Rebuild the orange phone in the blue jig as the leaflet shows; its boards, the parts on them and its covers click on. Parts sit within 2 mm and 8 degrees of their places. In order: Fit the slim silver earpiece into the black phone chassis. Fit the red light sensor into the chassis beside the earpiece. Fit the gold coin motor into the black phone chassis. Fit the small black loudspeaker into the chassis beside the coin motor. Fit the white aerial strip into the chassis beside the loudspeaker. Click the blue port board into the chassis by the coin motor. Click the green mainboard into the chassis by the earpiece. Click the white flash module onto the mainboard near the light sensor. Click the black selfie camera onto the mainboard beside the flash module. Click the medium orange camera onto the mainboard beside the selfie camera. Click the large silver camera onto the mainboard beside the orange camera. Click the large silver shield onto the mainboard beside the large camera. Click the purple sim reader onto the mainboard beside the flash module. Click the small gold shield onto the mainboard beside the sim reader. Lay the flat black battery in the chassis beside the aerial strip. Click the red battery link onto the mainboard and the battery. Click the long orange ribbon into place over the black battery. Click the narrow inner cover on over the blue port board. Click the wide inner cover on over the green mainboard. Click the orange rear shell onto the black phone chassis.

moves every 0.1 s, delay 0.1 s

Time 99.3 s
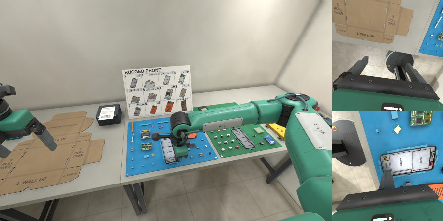C538 R513638333499600500481500598000e605568334 L403583307500600500598500518110e340551242

hold
R501500499
R501498499
R501493499
R501489499500500500517
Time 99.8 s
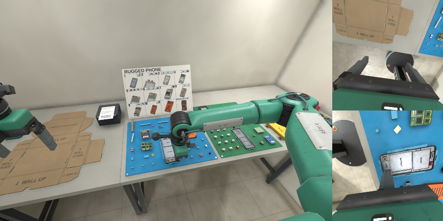C538 R513637333499600500481500598000e605567333 L403582307500600500598500518110e340551242

R499490499500499500500
R497493501500497500500
R490496505500492500500
R481498510500486500500
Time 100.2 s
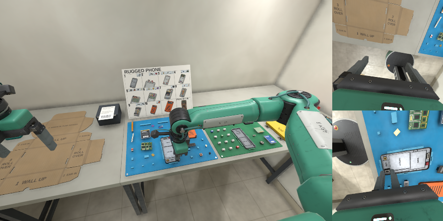C538 R511634334499600500475500597017e603566335 L403582307500600500598500518110e340551242

R470499515500478500500
R461499519500472500500
R456499522500468500500
R455499522500467500500
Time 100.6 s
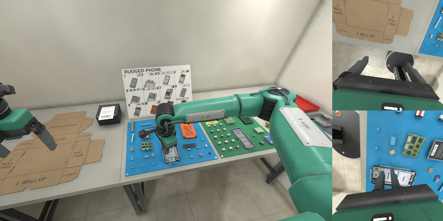C538 R495634343500600499439501579017e587566341 L403582307500600500598500518110e340551242

R455498522501466501500
R455498522501466501500e453497507
R455499523500466501500
R455499523500467501500
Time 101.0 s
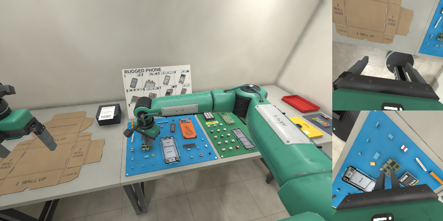C538 R478634352500600499411501545017e572566343 L403583307500600500598500518110e340551242

R459500520501469501500
R464499518501473501500
R475500513501481500500
R486502508501488500500
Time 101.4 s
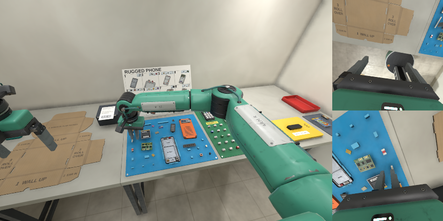C538 R460634361500600499400500501017e550566343 L403583307500600500598500518110e341551242

R494503503501494501500
R499502501
hold
R502500499500500500500
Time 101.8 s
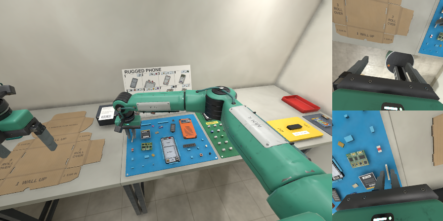C538 R458635362499600499400499495017e548567343 L403583307500600500598500518110e341551242

hold
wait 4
R501500499500500500493
R501501499
R501503500
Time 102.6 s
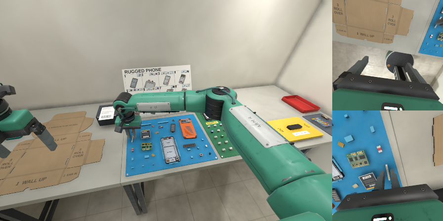C538 R458636362500600499400500495015e548567343 L403583307500600500598500518110e341551242

R501504500
R501503499
R501502499
hold
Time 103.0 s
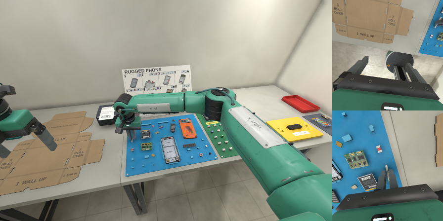C538 R458638362500600499400500495010e548568343 L403583307500600500598500518110e341551242

hold
R501499499500500500490
hold
hold
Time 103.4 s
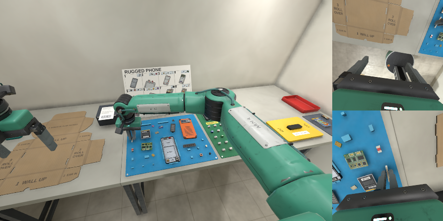C538 R458638362500600499400500495004e548568343 L403583307500600500598500518110e341551242

hold
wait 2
R501497499
R503494499
R508492497
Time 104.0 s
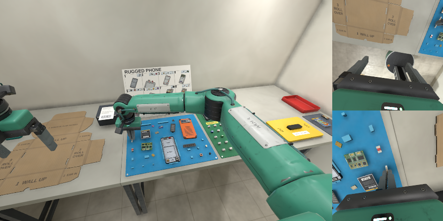C538 R458637362500600499400500495004e548568343 L403583307500600500598500518110e341551242

R515491495500499500500
R526493491500498500500
R535495487500497500500
R543497485500497500500
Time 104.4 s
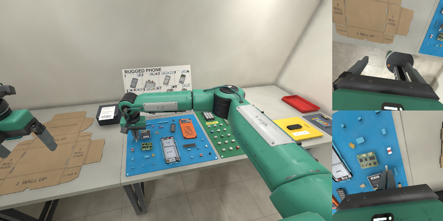C538 R468634359500600499400500493004e559566344 L403583307500600500598500518110e341551242

R547498484500497500500
R548499484499496500500
R549500484499496500500
R549500483499496500500
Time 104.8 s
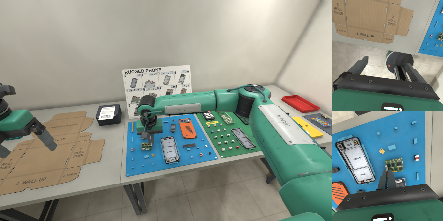C538 R486634353499600499401499488004e575565343 L403583307500600500598500518110e340551242

R548500483500496499500
R546501484500497499500
R541503486500497500500e537497487
R532505489499497500500
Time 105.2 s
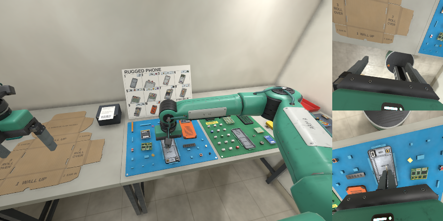C538 R507634345499600500402499482004e599564337 L403582307500600500598500518110e340551242

R522506493
R512505496
R505504498
R501502499
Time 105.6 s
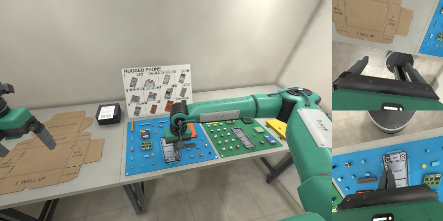C538 R513636343500600499402499481004e604564334 L403582307500600500598500518110e340551242

hold
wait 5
R501500499
R501501499
R501501499
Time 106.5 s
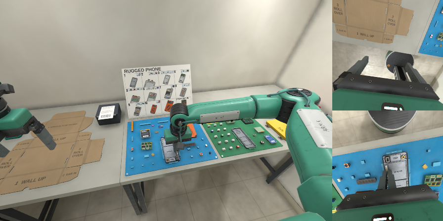C538 R514637343500600499402499481004e605564334 L403582307500600500598500518110e340551242

R501501499
hold
hold
hold
R500499499501500500510
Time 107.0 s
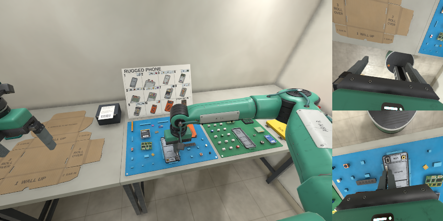C538 R514637343500600499402499481004e605564334 L403582307500600500598500518110e340551242

R500499499501500500506
hold
hold
hold
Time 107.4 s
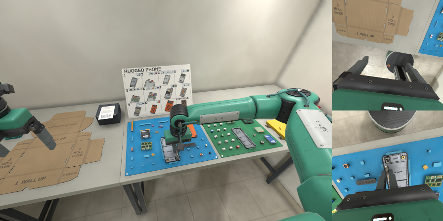C538 R513637343500600499402500481009e604564334 L403582307500600500598500518110e340551242

R501499500
R501498500
R501497499
R501498499500500500506
hold
R501499499
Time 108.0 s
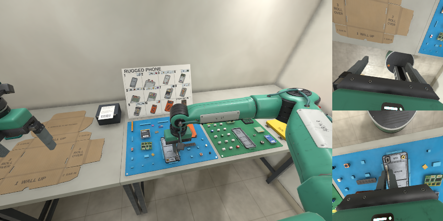C538 R514637343500600499402500481009e604564334 L403582307500600500598500518110e340551242

hold
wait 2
R501499499500500500485
hold
hold
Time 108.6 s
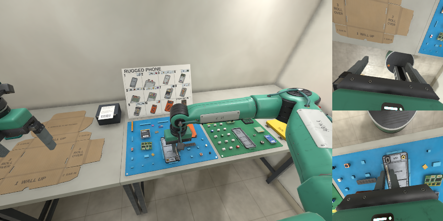C538 R514636343500600499402500481000e605564334 L403582307500600500598500518110e340551242

hold
R499500500
R498500501
R497500501
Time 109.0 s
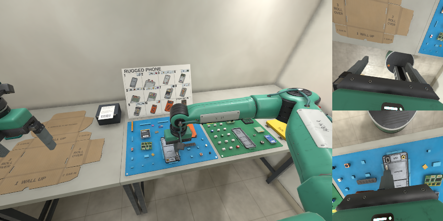C538 R513636343500600499402500481000e604564334 L403582307500600500598500518110e340551242

R498500501
R500501500
R501502499
R501502499
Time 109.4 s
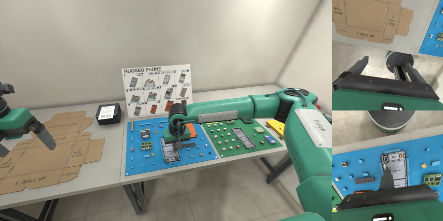C538 R512637343500600499402500481000e603565335 L403582307500600500598500518110e340551242

R501502499
R501503499
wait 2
R501501499
R501498499
R501494499
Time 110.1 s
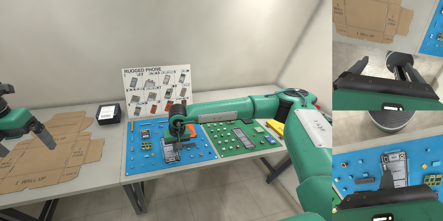C538 R512637344500600499402500481000e603565335 L403582307500600500598500518110e340551242

R501490500500500500519
R500490500500501500500
R499493501500503500500
R497496506500508500500
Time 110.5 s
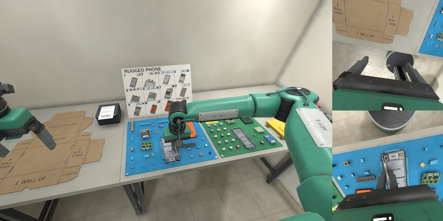C538 R512634344500600499402500482019e603563335 L403582307500600500598500518110e340551242

R494498513500515500500
R489499520500524501500
R486500526500531501500
R485499529500534500500
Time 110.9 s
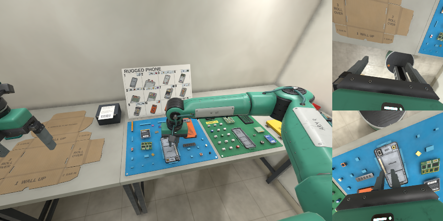C538 R508634351499600499401499510019e598564337 L403582307500600500598500518110e340551242

R484499529500535500500e478500508
R483499530501536500500
R484499530501536500500
R484499530501536500500
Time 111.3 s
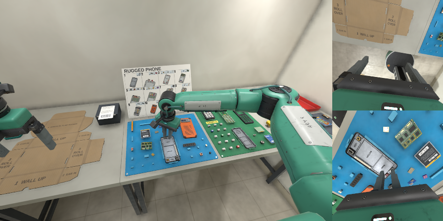C538 R501633364500600499420500560019e589564340 L403581307500600500598500518110e340551242

R485499530500535500500
R485499528500533501500
R486500525501531501500
R490503519501523500500
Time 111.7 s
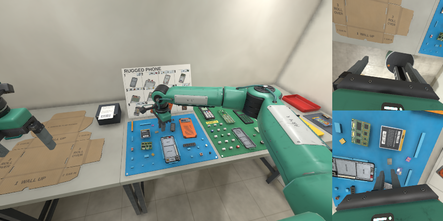C538 R495633376499600499455501589019e581565342 L403581307500600500598500518110e341551242

R495504512501515500500
R498504506501508500500
R500503502
hold
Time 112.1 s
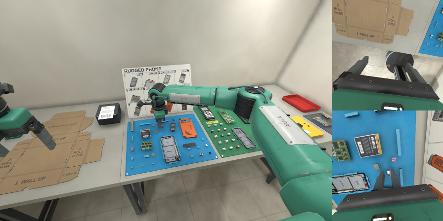C538 R492636383500600500480500598019e575567343 L403581307500600500598500518110e341551242

hold
hold
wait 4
R501500499500500500493
R501502499
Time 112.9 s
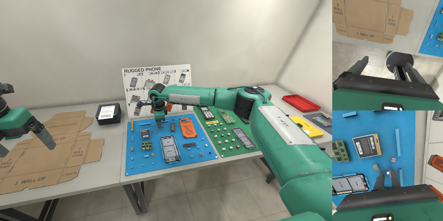C538 R492636382499600500480500598019e575567343 L403581307500600500598500518110e341551242

R501504499500499500500
R501504500
R501503500
R501502499
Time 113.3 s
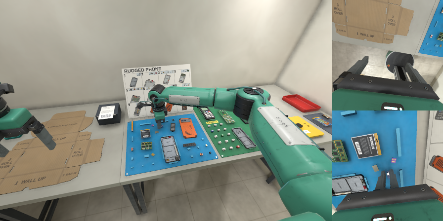C538 R492638383500600500479500598012e575568343 L403581307500600500598500518110e341551242

R501501499
hold
R501499499500500501495
hold
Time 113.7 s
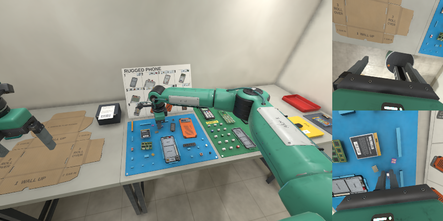C538 R492638383500600500479500598012e575568343 L403581307500600500598500518110e341551242

R501499499500500500500
hold
R501499499500500500497
hold
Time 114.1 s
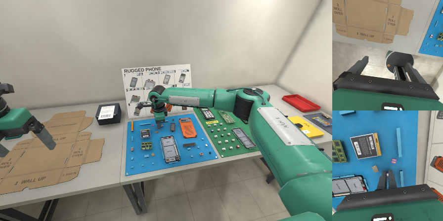C538 R492638382499600500479500598006e575568343 L403581307500600500598500518110e341551242

hold
R501496499500500500508
R502493497
R504491489
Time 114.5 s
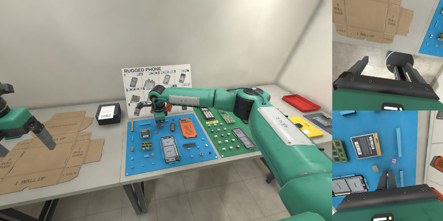C538 R492638382499600499479500598006e575568343 L403581307500600500598500518110e341551242

R507489479
R511490468e519491497
R513493457500501500500
R514496451
